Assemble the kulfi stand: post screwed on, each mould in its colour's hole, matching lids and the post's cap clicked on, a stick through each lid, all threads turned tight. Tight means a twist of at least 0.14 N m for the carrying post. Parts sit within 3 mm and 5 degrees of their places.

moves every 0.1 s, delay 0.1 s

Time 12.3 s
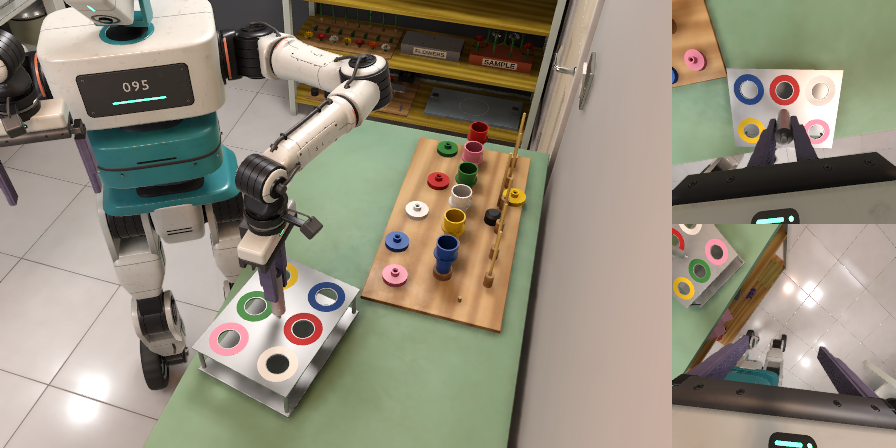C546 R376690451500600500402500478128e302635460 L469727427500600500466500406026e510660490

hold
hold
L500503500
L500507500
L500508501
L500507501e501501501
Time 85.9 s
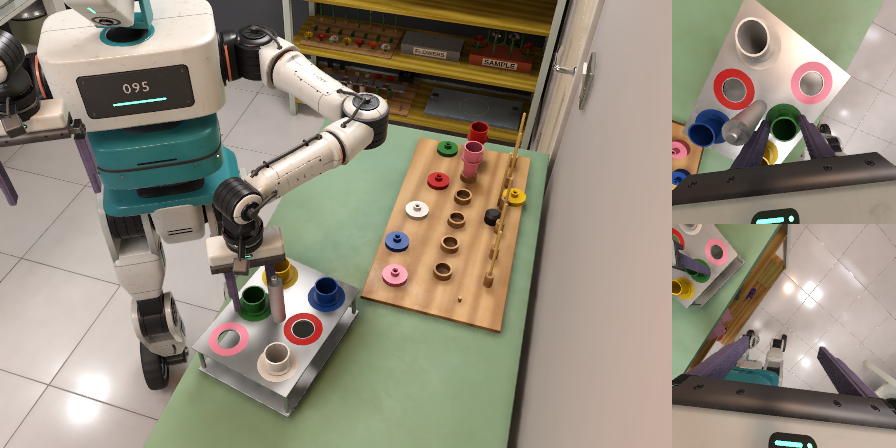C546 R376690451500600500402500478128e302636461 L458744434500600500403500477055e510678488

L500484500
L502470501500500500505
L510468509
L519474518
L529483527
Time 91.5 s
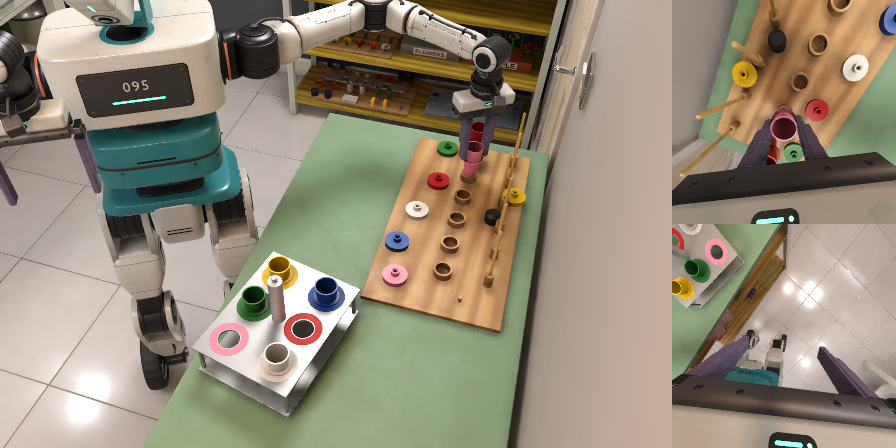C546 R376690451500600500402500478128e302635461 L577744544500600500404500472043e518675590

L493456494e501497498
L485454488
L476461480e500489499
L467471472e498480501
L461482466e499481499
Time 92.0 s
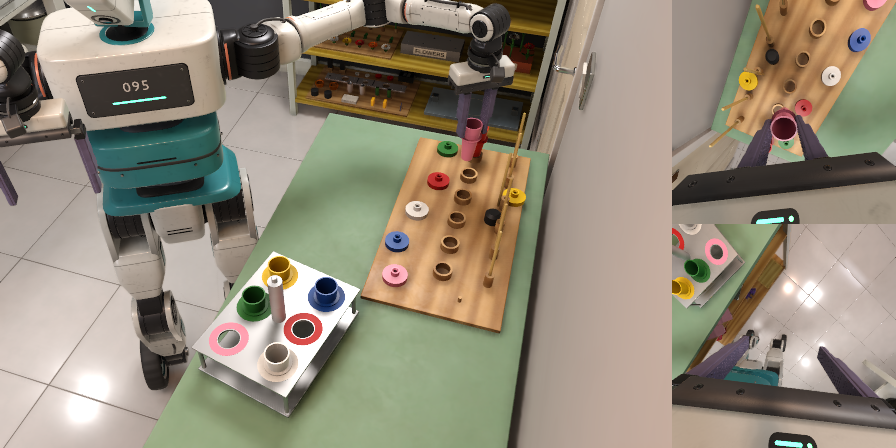C546 R376690451500600500402500478128e302635460 L567721535501600501404501472043e517669590

L459490464499501501500e501486496
L458496464
L458498463
L458499463
L458499463
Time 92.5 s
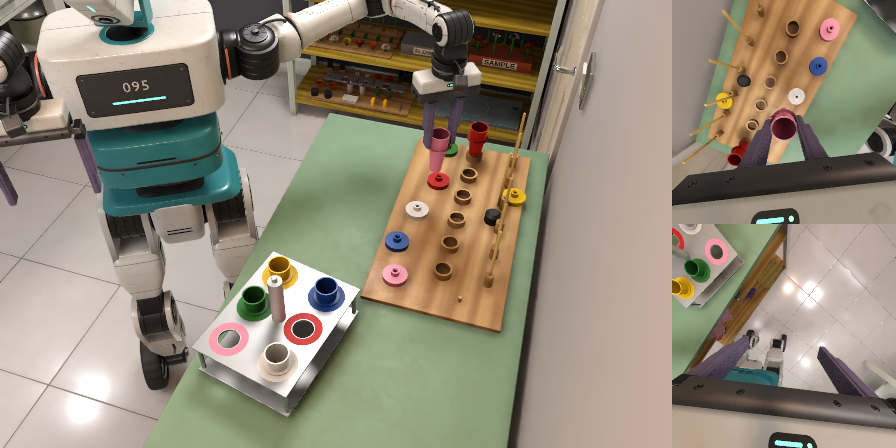C546 R376690451500600500402500478128e302635461 L547718517501600500404501473043e520666585

L458499464
L458499464500501501500
L458498464
L458498464
L458499464
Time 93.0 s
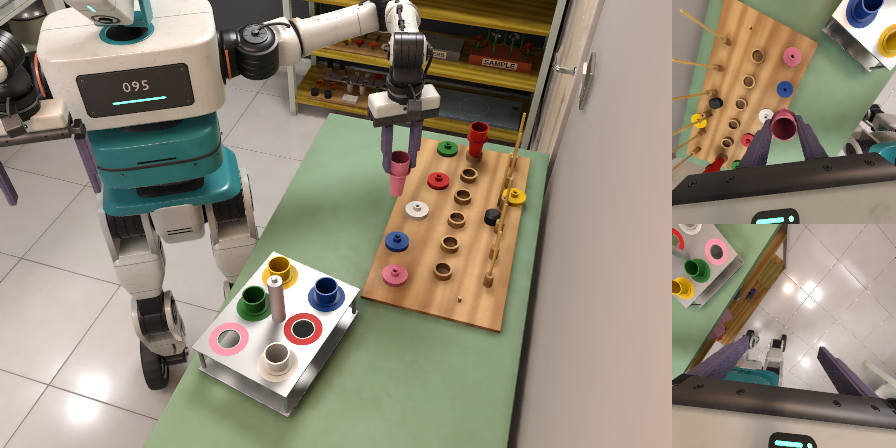C546 R376690451500600500402500478128e302635461 L524717497501600500403501474043e529670567

L458499464
L459498463
Re500500500 L459498463e503510442
L459498463
L458498464e494501444
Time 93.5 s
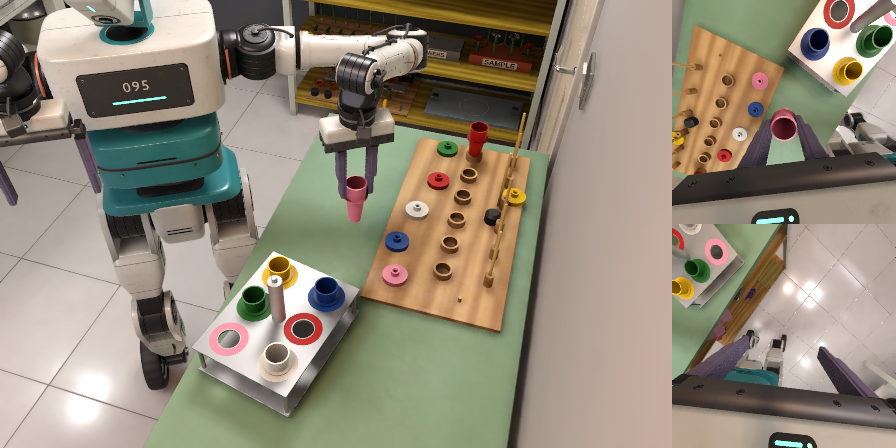C546 R376690451500600500402500478128e302635461 L501716477500600501403500474043e533677536

Re500500500 L457499464500501500500e490495448
Re500500500 L458499464e486486452
L459499463499501501500e484480457
L460498462e480479458
L462498461e476483458
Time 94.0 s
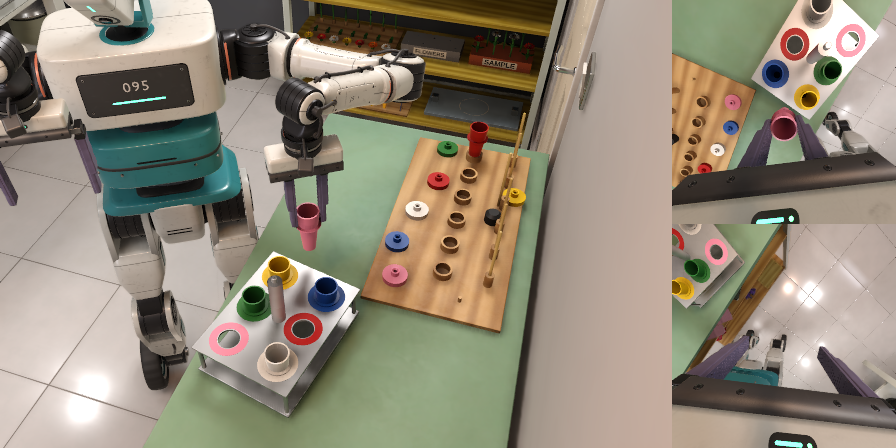C546 R376690451500600500402500478128e302635461 L479716457500600501403501475043e524669508

L463499460e472490458
L464499458e468495458
L465499457e465494461
L468500455499501500500e463494465
L471502454e461497468
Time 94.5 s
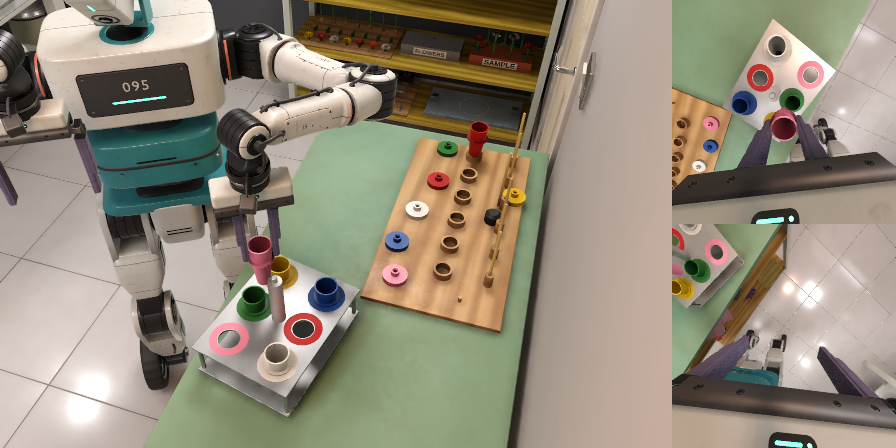C546 R376690451500600500402500478128e302635461 L458715432501600501403501476043e506664486

L473511457
L477520462
L486524475
L494523488
L499514496
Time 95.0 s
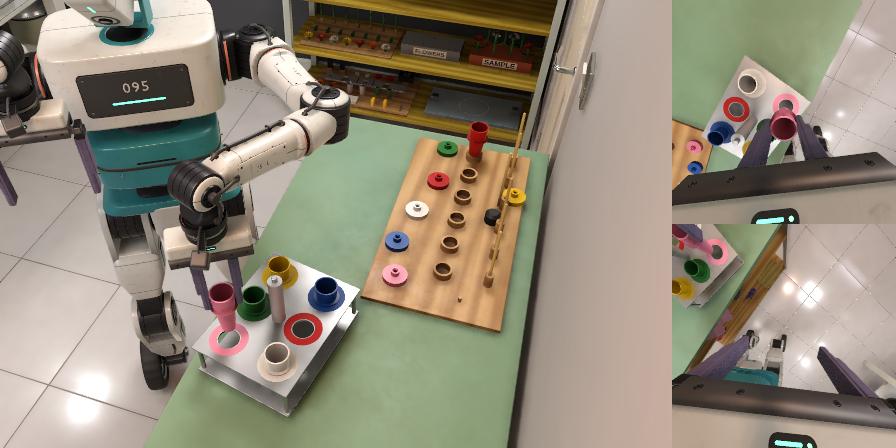C546 R376690451500600500402500478128e302635461 L448723416501600501403501476043e491668475

hold
hold
hold
L501500501
hold
hold
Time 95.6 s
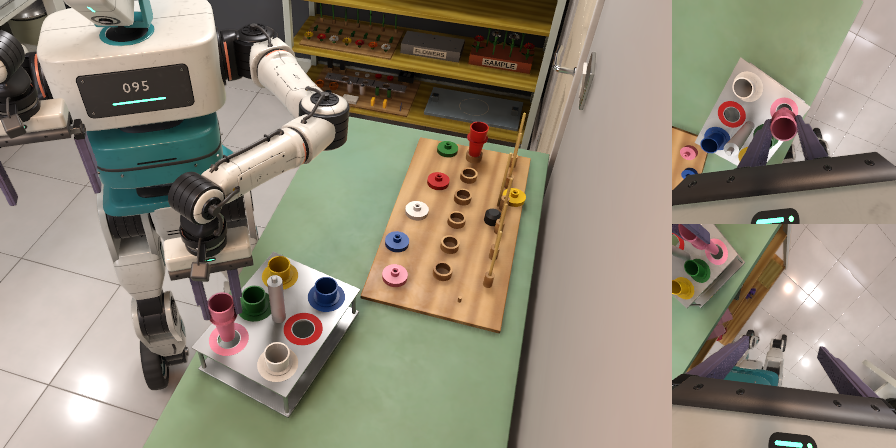C546 R376690451500600500402500478128e302635461 L448725415500600500403500476043e491669475

hold
L500515500
L500530501
L500538501
L500537500
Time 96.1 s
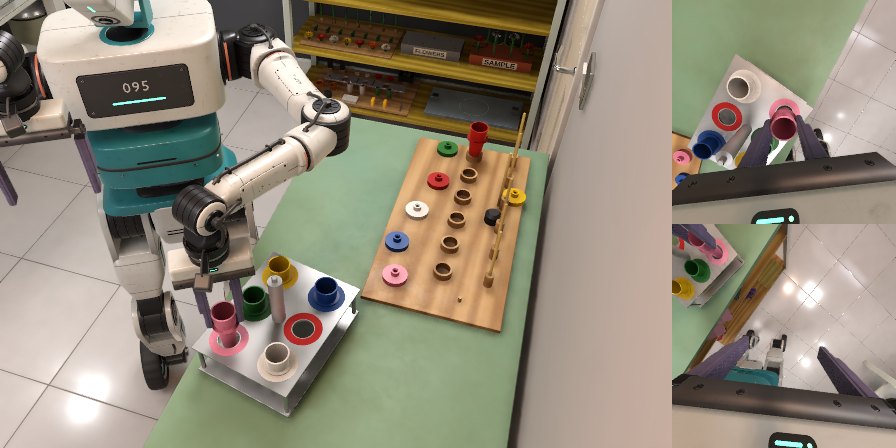C546 R376690451500600500402500478128e302635461 L448736416500600500403501476043e492674475

L500528500
L500516500500500500513
L500507500
hold
hold
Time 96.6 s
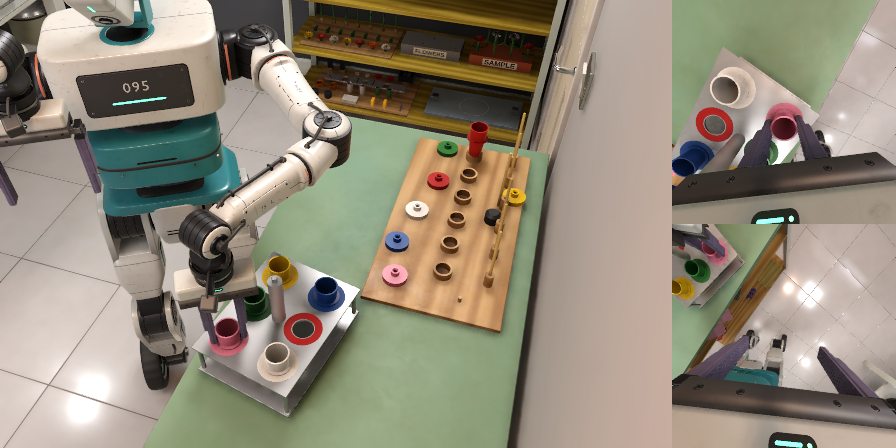C546 R376690451500600500402500478128e302635461 L448744416501600500403501476056e492679475

hold
hold
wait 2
L500483500e502488501
L501465502
L504454509
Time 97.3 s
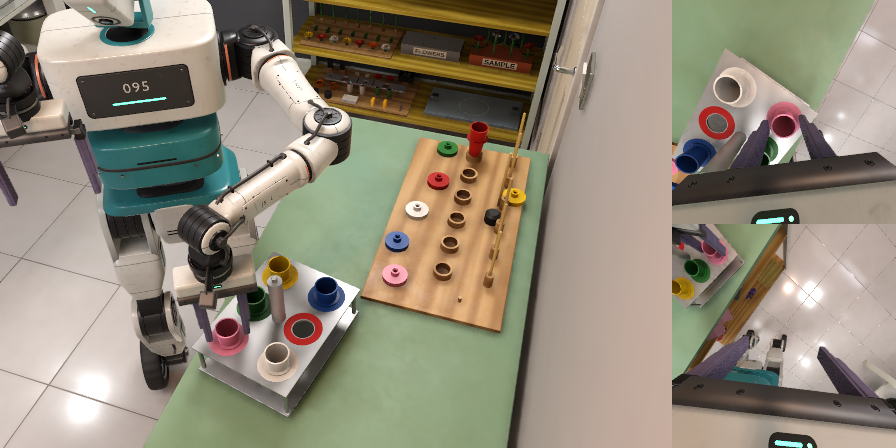C546 R376690451500600500402500478128e302636461 L448735416500600500403500476056e493674476

L508455518500500500504
L514464531
L519476542
L522488549e537494530
L523496551501499500500
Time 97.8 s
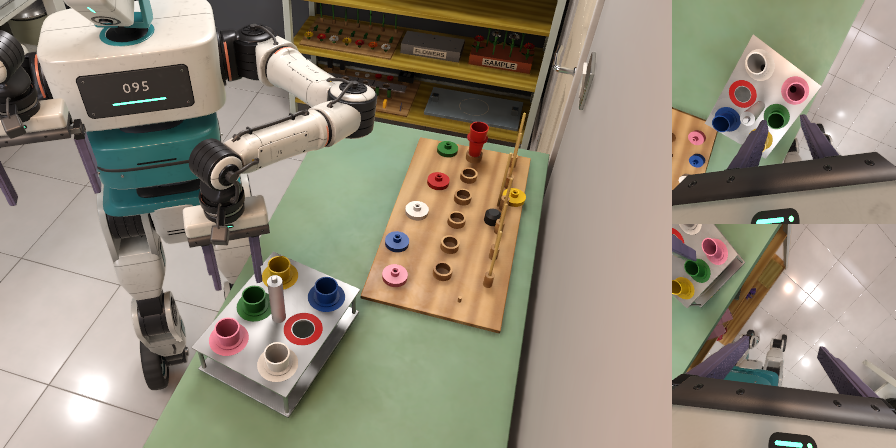C546 R376690451500600500402500478128e302636461 L457720437501600499403500476060e507668487

L524502551
L525504550501499501500
L528505549
L531505547501499500500
L533505545
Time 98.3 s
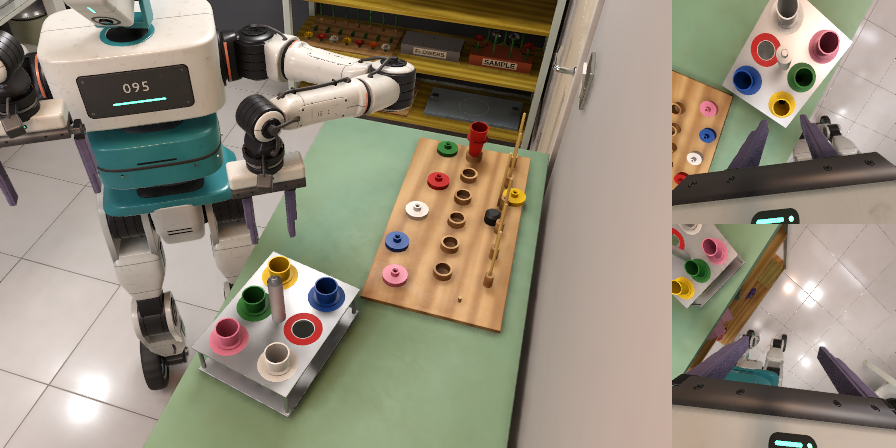C546 R376690451500600500402500478128e302636461 L470722461500600499403500474060e525670510

L535505544
L538504542502499500500
L540504540
L541504538
L542505536
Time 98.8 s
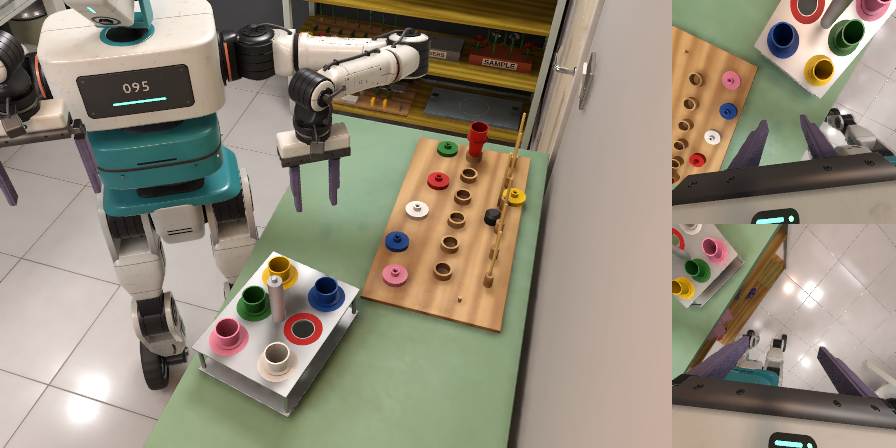C546 R376690451500600500402500478128e302636461 L491724483500600500404500473060e533674543

L543504536500499499500
L543504536
L542504536501499500500
L543504536e483503550
L543504536e481504544
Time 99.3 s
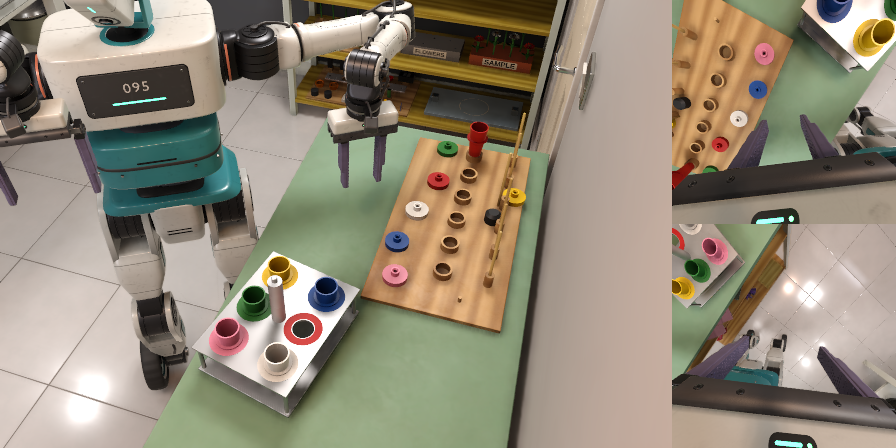C546 R376690451500600500402500478128e302636461 L516726505499600500404499472060e526675576

L543504536500499499500e479504539
L542504536
L542504536e480494528
L543503535501499499500
L543503535
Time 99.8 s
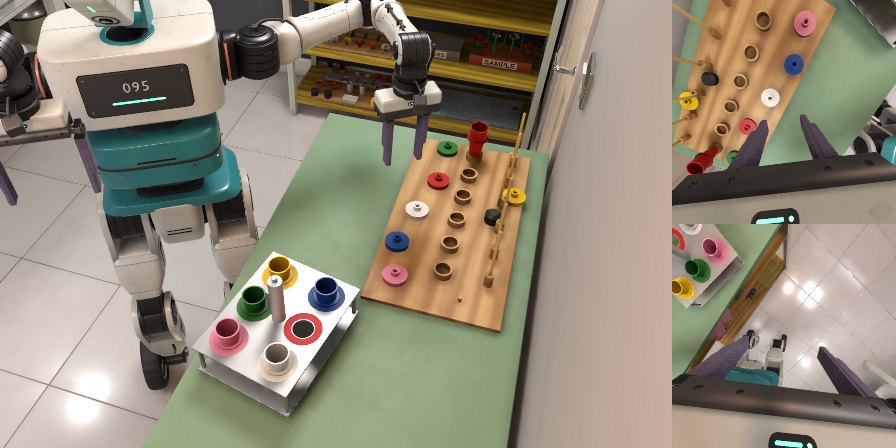C546 R376690451500600500402500478128e302635461 L537728523499600500405499470060e514674594

L542504536
L542504536
L543504535500499499500e495500505
L543504535e498501502
L543504535e501500499
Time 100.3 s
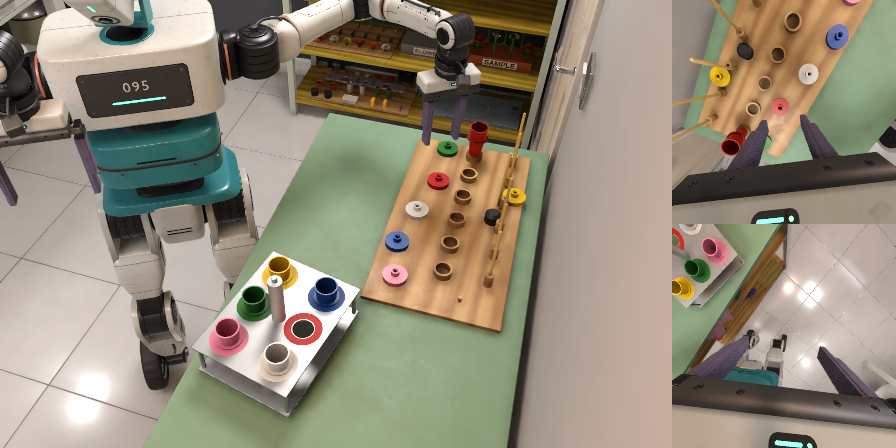C546 R376690451500600500402500478128e302636461 L562730546499600499405499469060e510674599

L543503535e504500496
L542504535501499499500
L540506533
L531509524
L519511513
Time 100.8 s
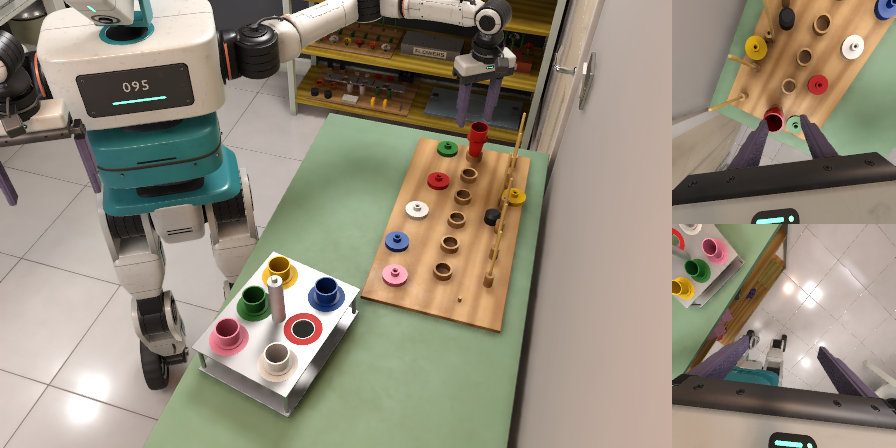C546 R376690451500600500402500478128e302635461 L581733562499600500405499468060e514673595

L509507505
hold
hold
hold
hold
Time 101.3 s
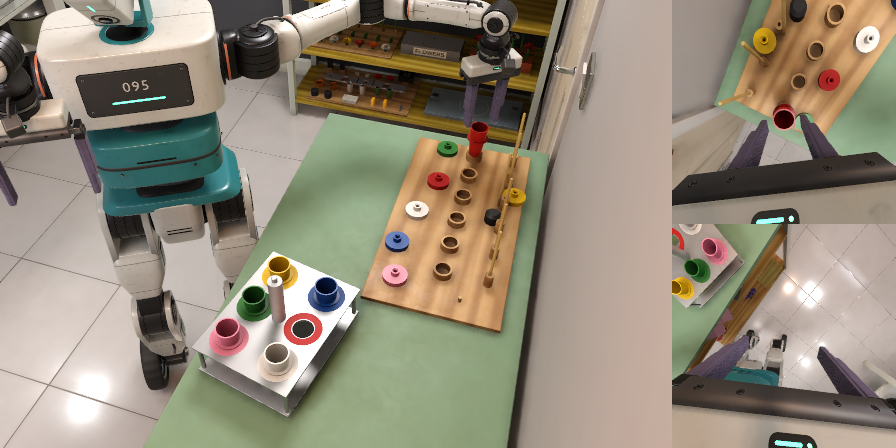C546 R376690451500600500402500478128e302635461 L583735563500600500405500468060e514673594

L500512498
L500522497
L501523498
L501518499
L500510499
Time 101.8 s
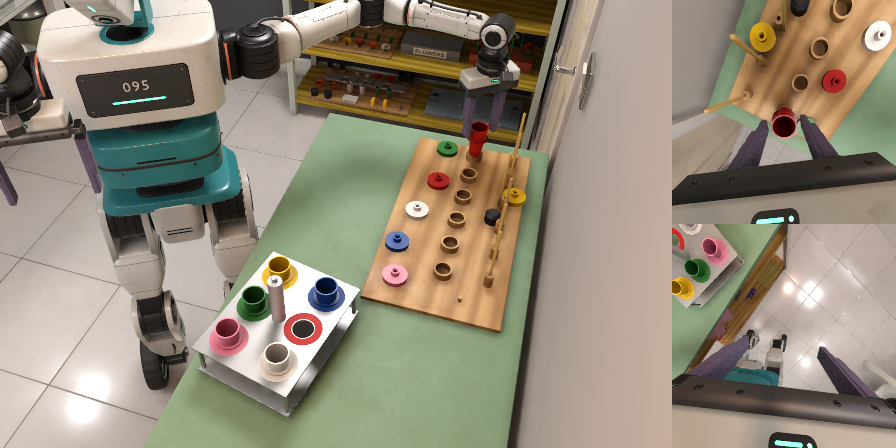C546 R376690451500600500402500478128e302635461 L583744563500600500405500468060e515675594

hold
hold
L500500501500500500480
hold
hold
hold
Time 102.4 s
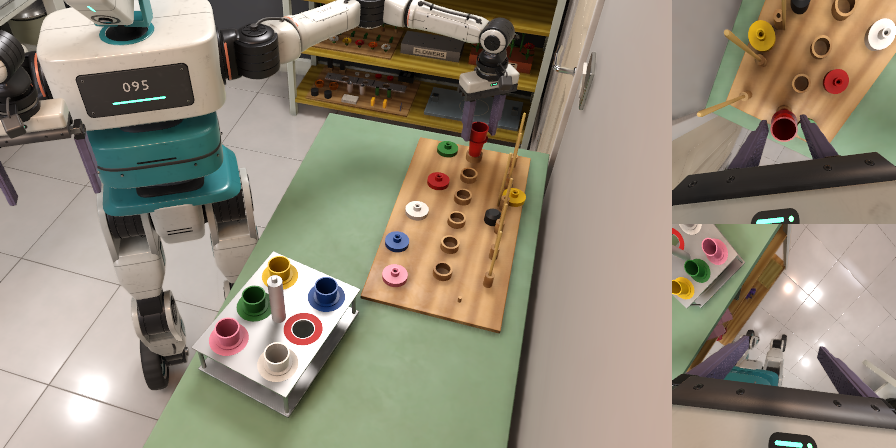C546 R376690451500600500402500478128e302635461 L583745563500600500405500468060e514675594

hold
hold
hold
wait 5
L500483499
L499466498
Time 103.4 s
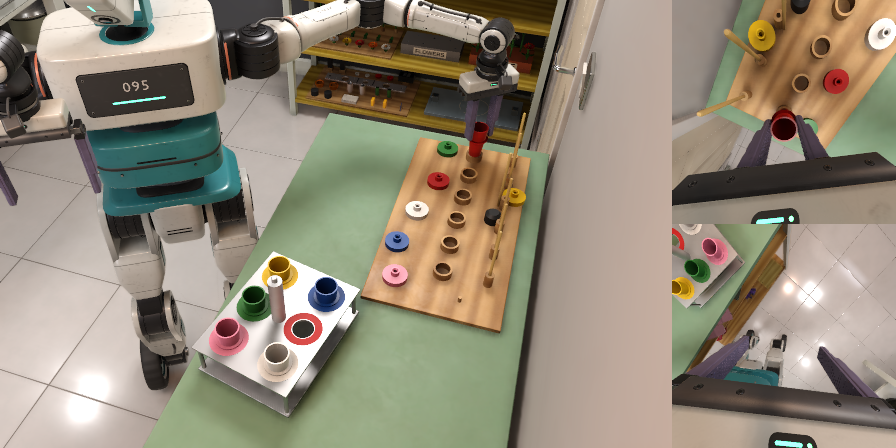C546 R376690451500600500402500478128e302635461 L583744563500600500405500468044e514675594

L494455493e499493500
L488453485
L481461474e501488498
L474472464e500480498
L469483458e499479498
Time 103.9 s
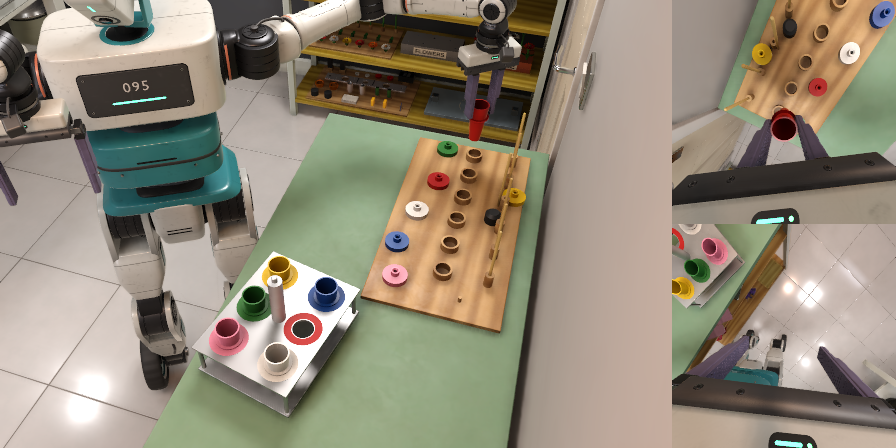C546 R376690451500600500402500478128e302635461 L575721552501600501405501468044e514668593

L467490455
L467495454
L467498455
L467499455
L466499454
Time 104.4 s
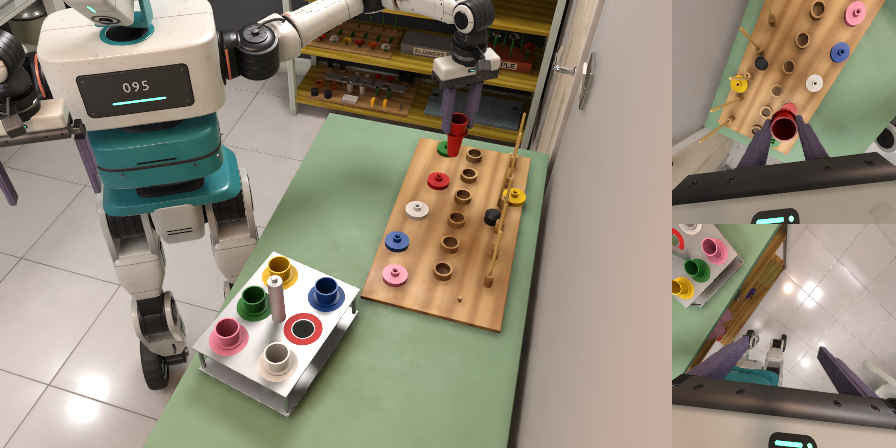C546 R376690451500600500402500478128e302635461 L559718530501600501405501468044e518665589

L467499454
L467498455
L467498455
L467498455
L467498455
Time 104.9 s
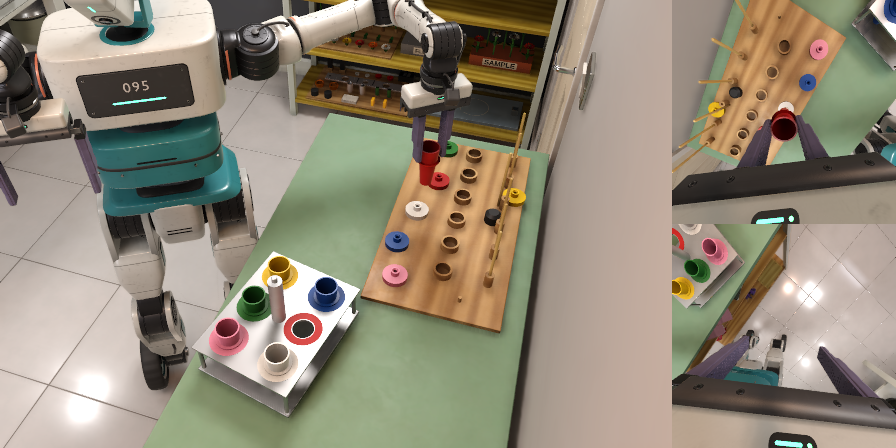C546 R376690451500600500402500478128e302635461 L539717502501600501405501468044e527668573

L467499455
L467499455
L467499455499501500500
L468498455e505510448
L468498455e501507447
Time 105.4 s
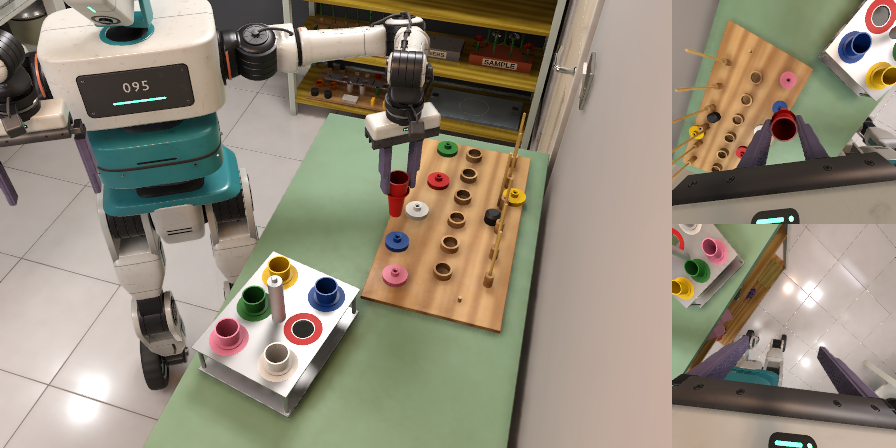C546 R376690451500600500402500478128e302635461 L523716479501600500405501469044e533676546

L467498455e497503447
L467498455e493499448
Re501500500 L467498455e490491452
Re499500500 L467499455e487484456
L467498455e483483456
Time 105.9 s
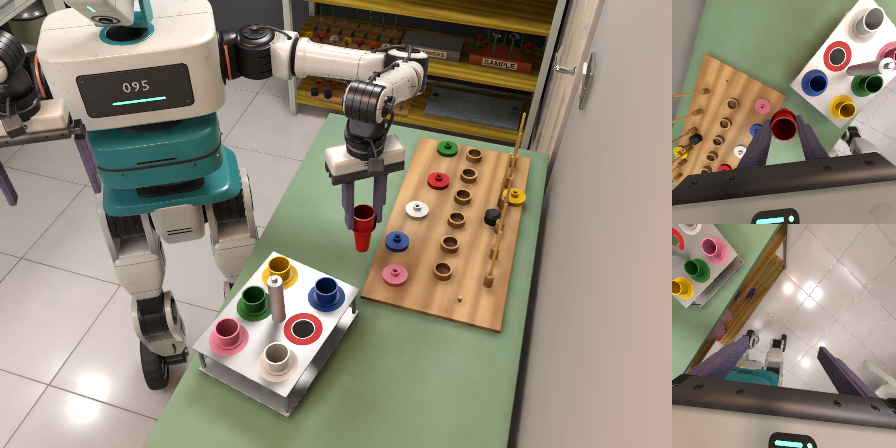C546 R376690451500600500402500478128e302635461 L504715452501600501405501469044e528673518

L467498455e480483458
L467500455e476487458
L468503456e473492459
L469512458e473499464
L473519462
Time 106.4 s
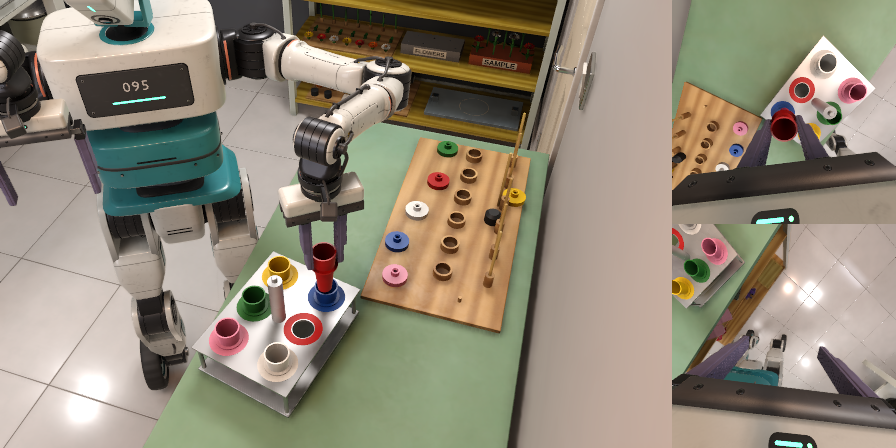C546 R376690451500600500402500478128e302635460 L488716430501600501405501469044e515667494

L483523475
L492522489
L498514497
hold
hold
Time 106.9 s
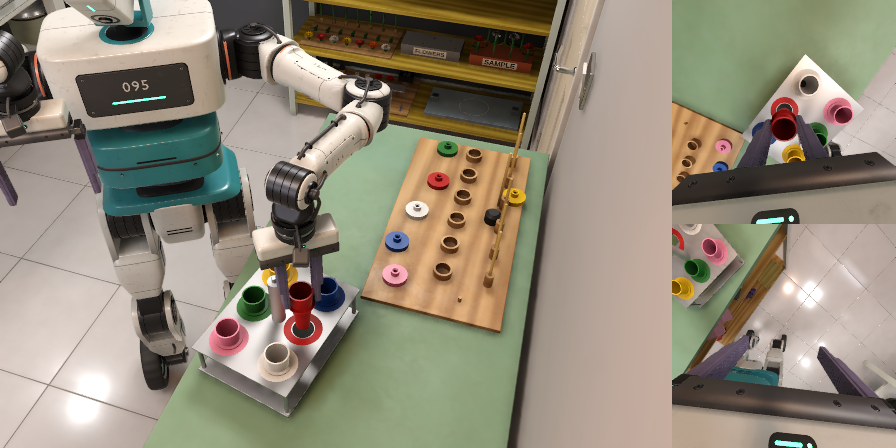C546 R376690451500600500402500478128e302635460 L481725421500600500405500469044e510671489

hold
hold
L500515500
L500530500
L500538500
L500537500
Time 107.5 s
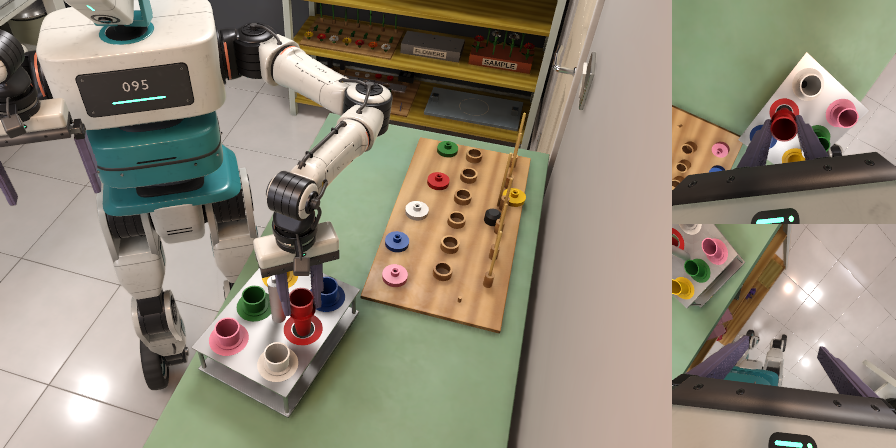C546 R376690451500600500402500478128e302635460 L481736421500600500405500469044e511676489

L501528500
L500517500500500500512
L500507500
L500502500
hold
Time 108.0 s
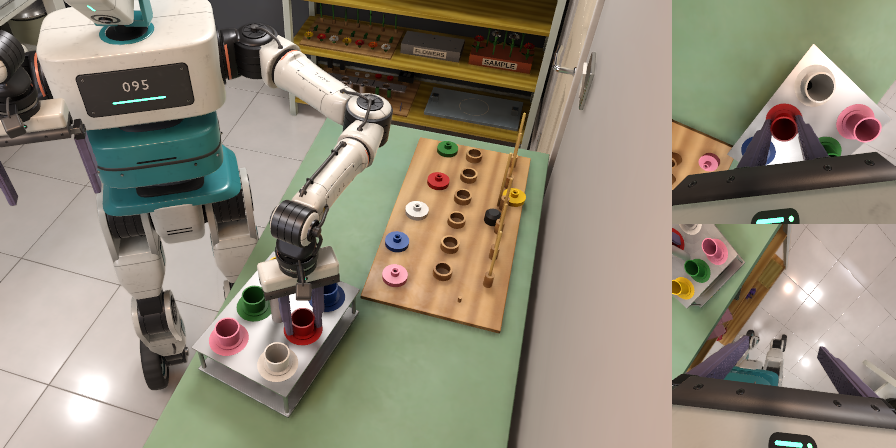C546 R376690451500600500402500478128e302635460 L481744421500600500405500469054e511680490

hold
hold
L500483500e500490499
L502467501500500500478e502482501
L510463509
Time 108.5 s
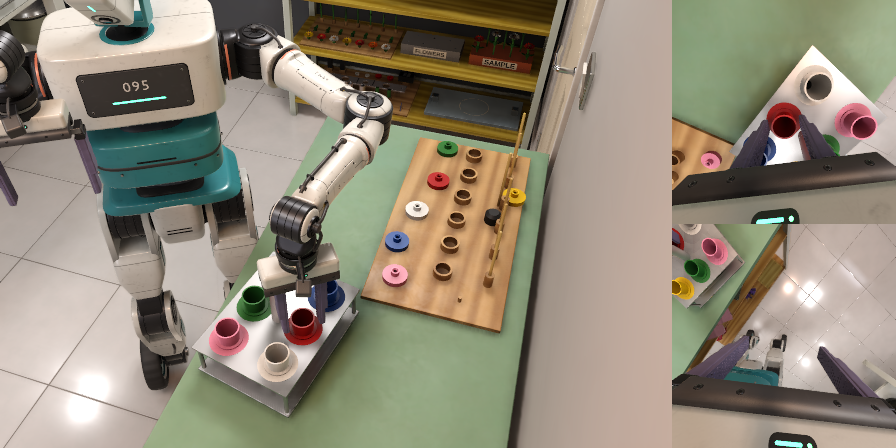C546 R376690451500600500402500478128e302635461 L482737421500600500405500469056e511676490

L520471520
L530485529
L537499535
L539509538501499500500
L539513538
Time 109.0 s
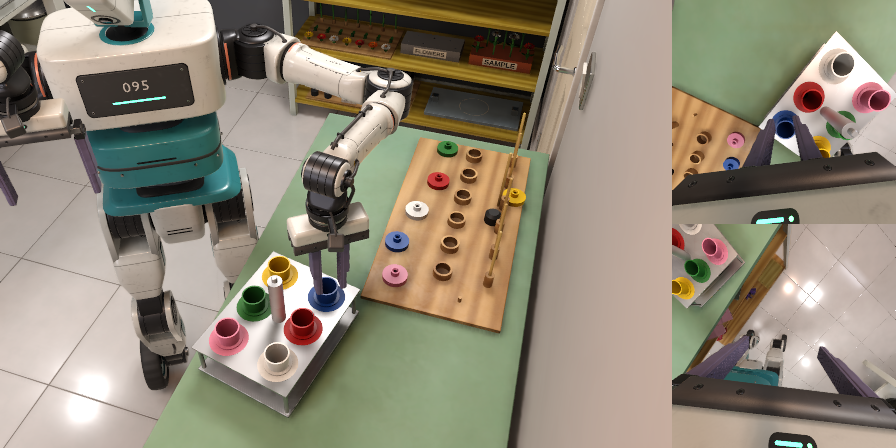C546 R376690451500600500402500478128e302635461 L500732439500600500405500468034e524675507

L539515537501499500500
L539516536500499500500
L538518536500499500500
L536520536501499500500
L533526532501499500500
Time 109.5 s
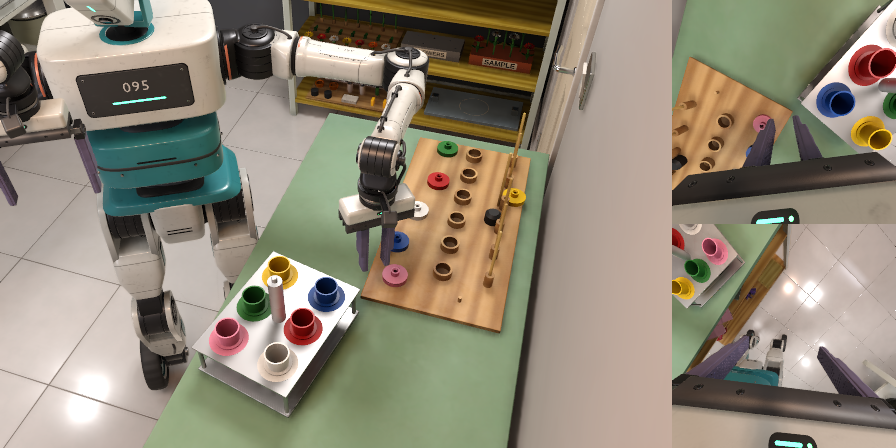C546 R376690451500600500402500478128e302635461 L520742459500600500406500467034e532678531

L529532527
L519530518
L508524508
L502513502
hold
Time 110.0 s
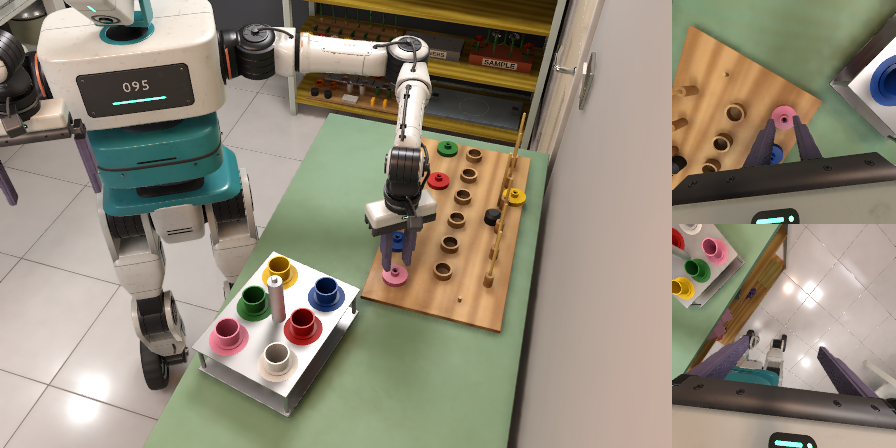C546 R376690451500600500402500478128e302635461 L527754466500600500406500466034e533679540

hold
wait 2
L500507499
L500514499e500500497
L500515499e500499498
L500511499
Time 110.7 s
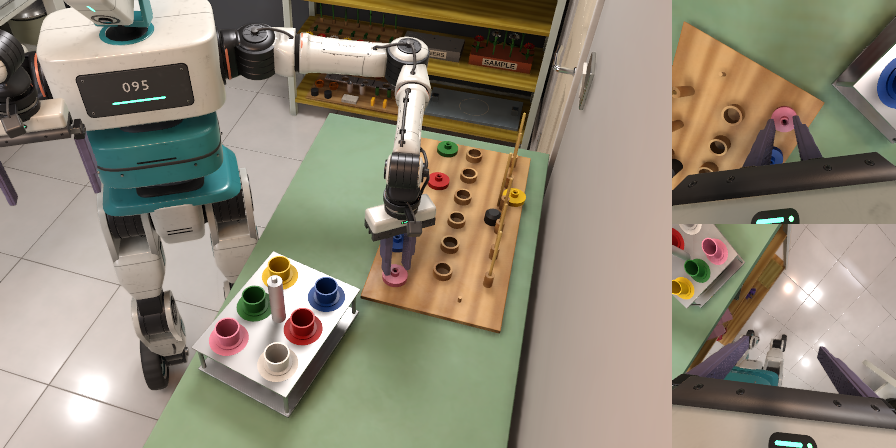C546 R376690451500600500402500478128e302635461 L527758465500600501406501466034e533679539

L500506500
hold
L500500500
L500500500500500500477
hold
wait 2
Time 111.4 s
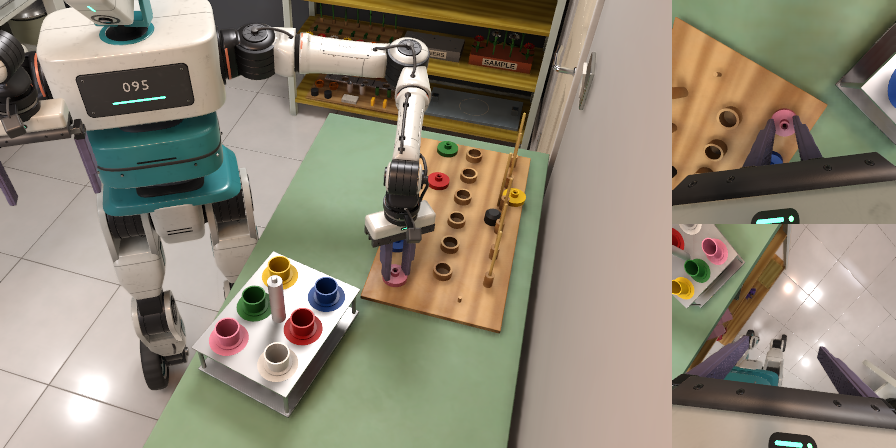C546 R376690451500600500402500478128e302635461 L527760465500600500406500466017e533680539

hold
hold
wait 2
L499484500
L497467500
L491456498
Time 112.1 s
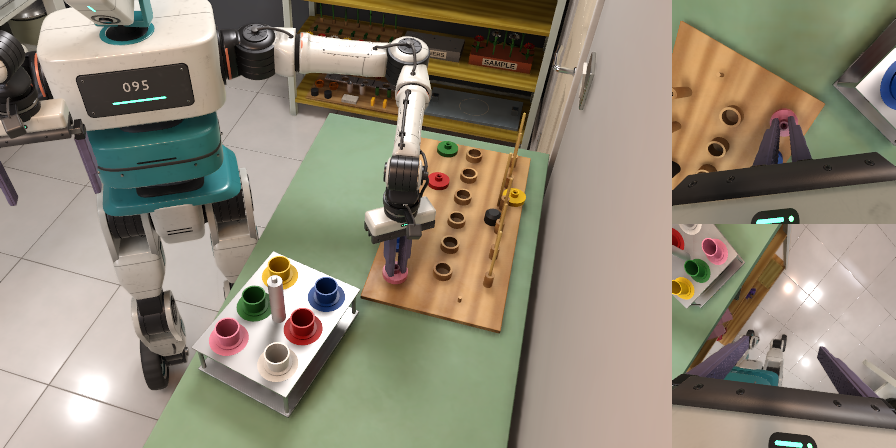C546 R376690451500600500402500478128e302635460 L526751465501600500406500466016e533678540

L483454494
L473458490
L463466487
L456477485
L451487484e495495469
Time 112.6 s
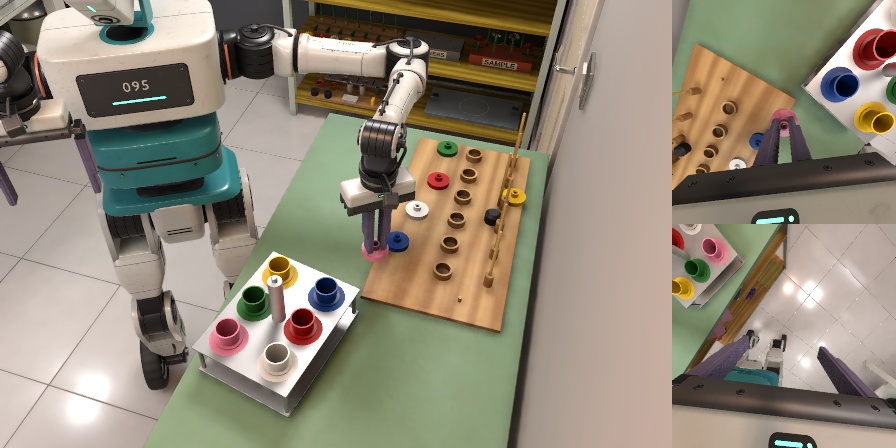C546 R376690451500600500402500478128e302635460 L510733459501600500406501466016e532676530

L449494483e493496467
L449497483e490499464
L449499483e487500463
L449499482e484499462
Re500500501 L449499481e481498462
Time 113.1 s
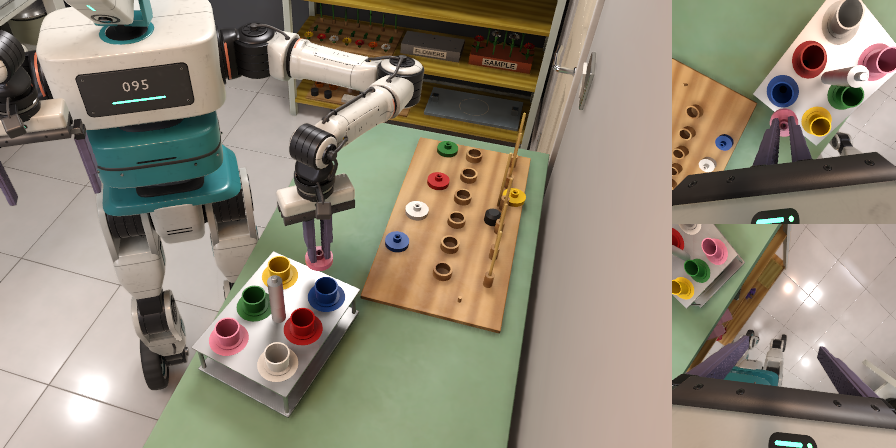C546 R376690451500600500402500478128e302635460 L480731449501600501406501466016e525674510

L450498480e477499461
L452498478e473499461
L454498474e470498462
Re500502499 L458499467e466497464
L464499461e463496466
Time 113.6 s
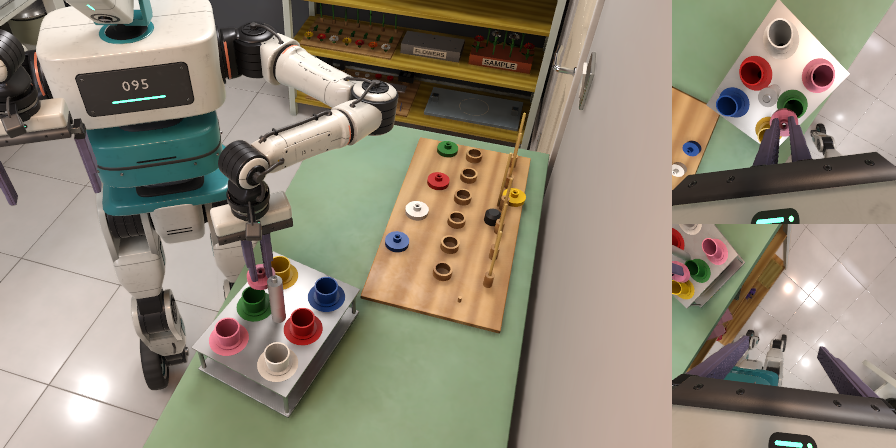C546 R376690451500600500402500478128e302635460 L455730433501600501406501466016e509673488

L473500455
L482500453
L491505464
L496509478
L499507490
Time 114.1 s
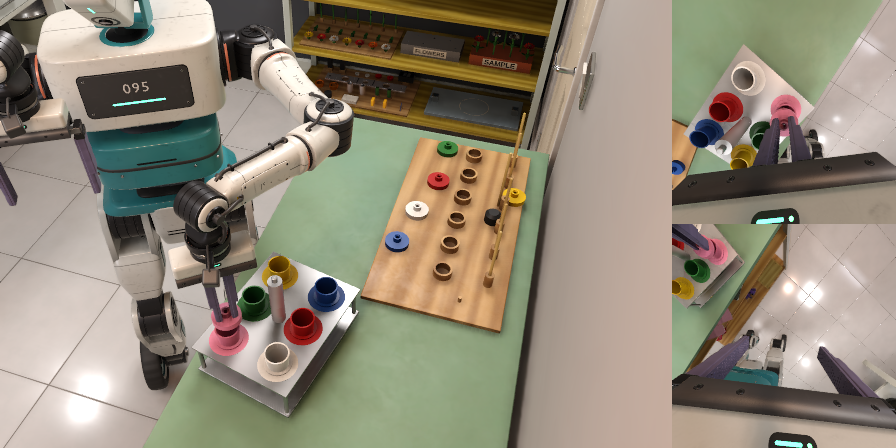C546 R376690451500600500402500478128e302636461 L448732416500600501406501466016e492673475

hold
L501500499499500500500
hold
hold
hold
L501503500
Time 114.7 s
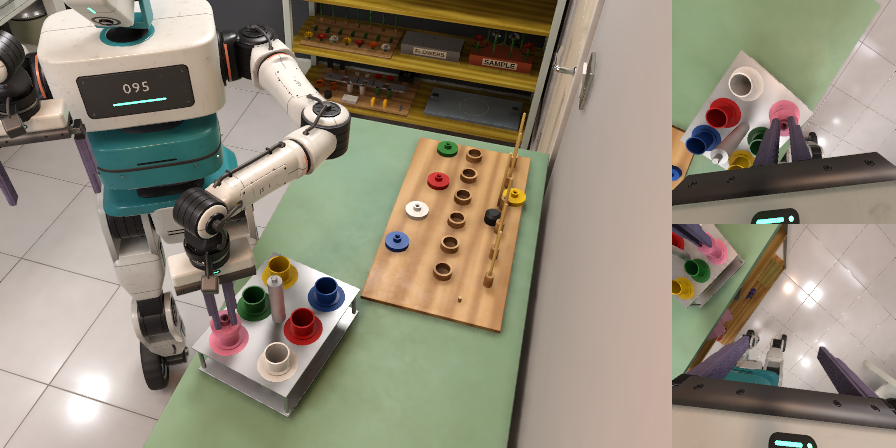C546 R376690451500600500402500478128e302636461 L448733415500600500406500466016e492674475

L500507500
L500509500
L500508500
L500505500
hold
